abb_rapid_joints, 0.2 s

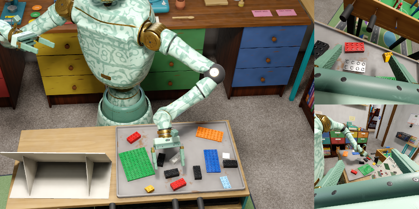R joints 56 42 -18 117 -78 80 -79, 416 -114 475, -7 99 -11, 91 11 39, 110. L joints 13 79 -42 117 22 -74 -49, 446 504 95, 63 48 -61, 65 -76 7, 110. Torso joints 281. Base. Camera 1378 903 1490, -63 -31 -71, -47 88 2
T_ROB_R: MoveAbsJ [56.4,42.0,-18.0,116.6,-78.1,79.8,-79.4], vmax, fine, tool0;
T_ROB_R: g_MoveTo 110.0;
T_ROB_L: MoveAbsJ [13.1,79.1,-41.7,116.7,21.9,-74.4,-48.9], vmax, fine, tool0;
T_ROB_L: g_MoveTo 110.0;
Set_torso [281.3];
Set_base [0.0,0.0,0.0];

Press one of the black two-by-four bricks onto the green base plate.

T_ROB_L: MoveAbsJ [12.5,79.1,-42.5,116.5,25.5,-77.8,-50.3], vmax, fine, tool0;
Set_base [0.1,-0.1,0.0];
